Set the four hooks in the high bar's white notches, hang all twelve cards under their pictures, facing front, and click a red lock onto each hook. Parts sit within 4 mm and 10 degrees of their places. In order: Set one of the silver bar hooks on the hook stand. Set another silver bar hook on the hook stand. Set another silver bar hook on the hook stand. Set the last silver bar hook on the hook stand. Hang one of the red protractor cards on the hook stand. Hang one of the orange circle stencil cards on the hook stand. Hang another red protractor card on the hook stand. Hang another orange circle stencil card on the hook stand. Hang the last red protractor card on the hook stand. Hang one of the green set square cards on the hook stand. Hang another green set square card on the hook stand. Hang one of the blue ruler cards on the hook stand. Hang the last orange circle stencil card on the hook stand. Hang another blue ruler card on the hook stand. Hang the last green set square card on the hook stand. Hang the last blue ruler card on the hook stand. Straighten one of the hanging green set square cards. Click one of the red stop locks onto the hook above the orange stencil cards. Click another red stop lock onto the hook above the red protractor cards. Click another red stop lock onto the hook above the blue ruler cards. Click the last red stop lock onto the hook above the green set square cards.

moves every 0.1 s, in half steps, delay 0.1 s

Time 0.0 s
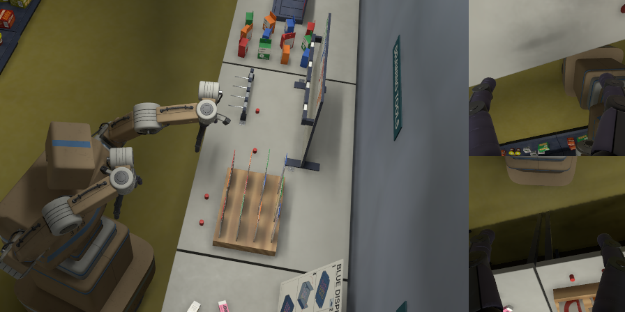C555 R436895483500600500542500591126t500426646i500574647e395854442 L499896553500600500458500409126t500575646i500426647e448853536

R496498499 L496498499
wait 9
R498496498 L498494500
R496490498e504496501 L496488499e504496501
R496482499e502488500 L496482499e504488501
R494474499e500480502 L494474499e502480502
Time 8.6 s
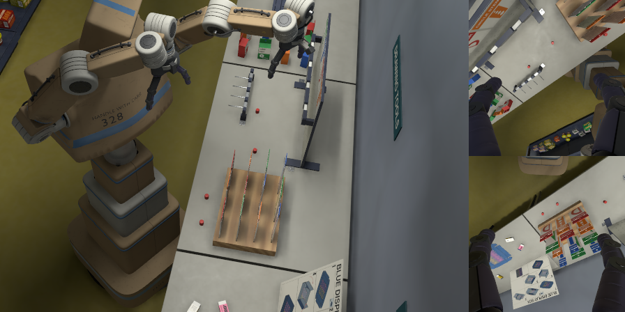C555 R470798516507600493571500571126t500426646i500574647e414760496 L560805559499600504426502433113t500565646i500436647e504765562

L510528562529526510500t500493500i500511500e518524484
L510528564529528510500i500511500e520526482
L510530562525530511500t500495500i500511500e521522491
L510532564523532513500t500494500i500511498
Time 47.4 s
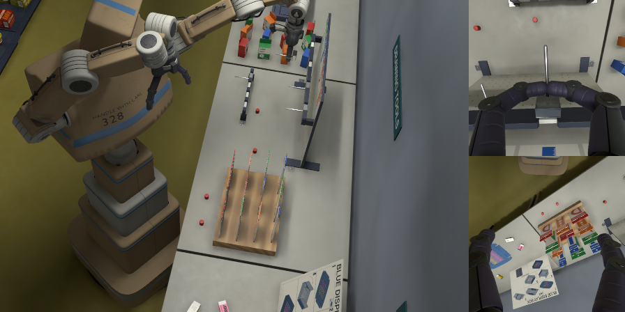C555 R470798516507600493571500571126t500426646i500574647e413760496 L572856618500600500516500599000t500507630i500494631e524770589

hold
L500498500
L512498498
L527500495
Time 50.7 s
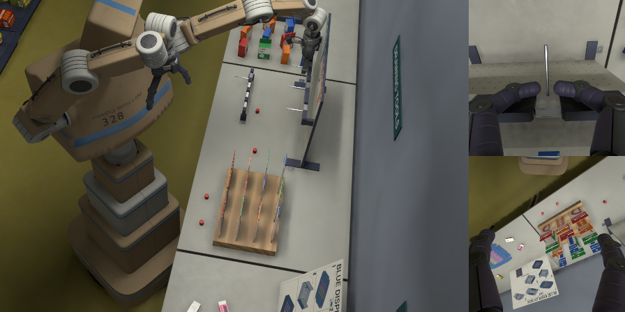C555 R470798516507600493571500571126t500426646i500574647e413760496 L589867615500600500516500599015t500516630i500485631e533782597

hold
L494490499
L494480499
L492468503
L483458510
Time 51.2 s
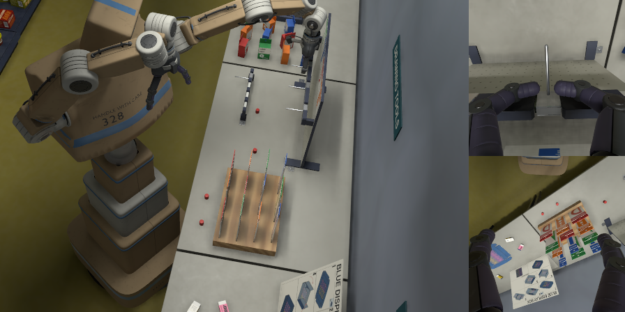C555 R470798516507600493571500571126t500426646i500574647e413760496 L588866615500600500516500599015t500516630i500484631e532781597

L462464525
L436480544
L418502558
L411520565
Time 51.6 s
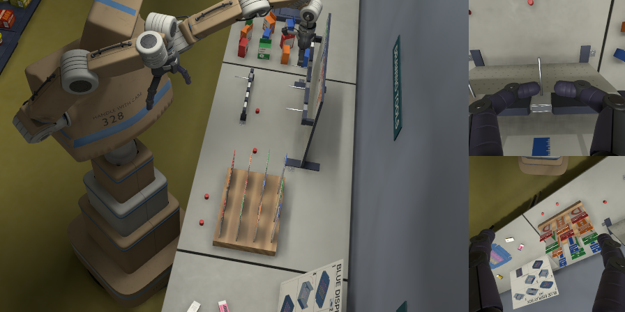C555 R470798516506600493571500571126t500426646i500574647e413760496 L582860620500600500516500599015t500516630i500484631e529775597

L416540560
L424562555
L431576550
L433586548
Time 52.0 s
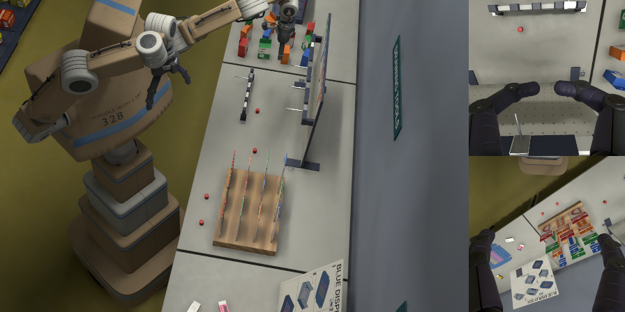C555 R470798516507600493571500571126t500426646i500574647e414760496 L565868632501600499516500599015t500516630i500484631e529776594

L434586546
L434588546
L436586546
L436586546
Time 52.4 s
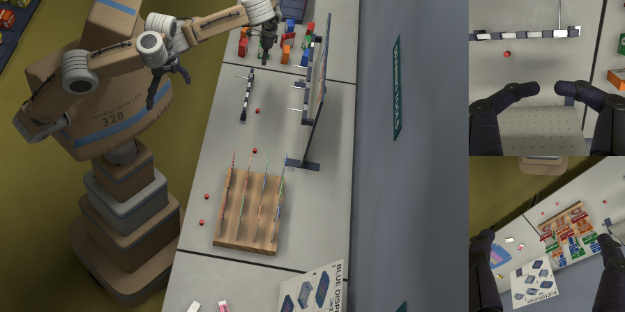C555 R470798516507600493571500571126t500426646i500574647e413760496 L552886642500600500516500599015t500516630i500484631e535786599

L447572537
L460552527
L472530516
hold
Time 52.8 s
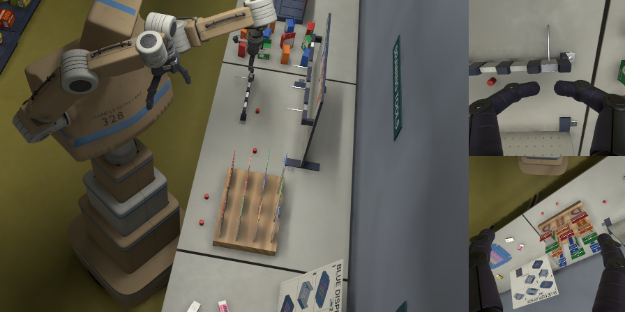C555 R470798516507600493571500571126t500426646i500574647e413760496 L542902650500600500516500599015t500516630i500484631e539796608

L494500499
hold
hold
hold
